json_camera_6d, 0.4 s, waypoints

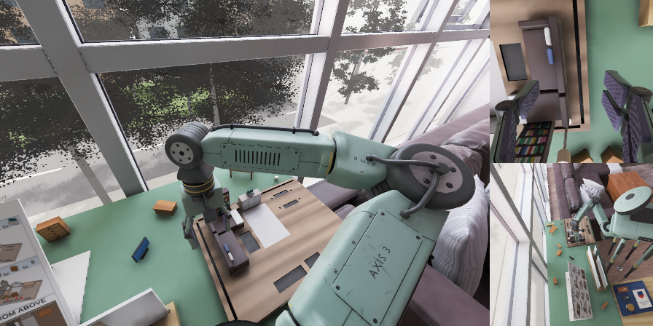R -88 175 471, 5 85 52, -91 25 -32, 77. Base. Head -4 37. Camera 531, 0 -80 -60
{"arm": {"position": [-0.088, 0.175, 0.471], "rotation": [0.404, 0.456, -0.793, -0.913, 0.251, -0.321], "gripper": 0.077}, "base": [0.000, 0.000, 0.000], "head": [-0.070, 0.648]}

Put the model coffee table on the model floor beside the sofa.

{"arm": {"position": [-0.215, 0.139, 0.527], "rotation": [0.051, 0.570, -0.820, -0.999, 0.031, -0.041], "gripper": 0.085}, "base": [0.000, 0.000, 0.000], "head": [-0.070, 0.648]}
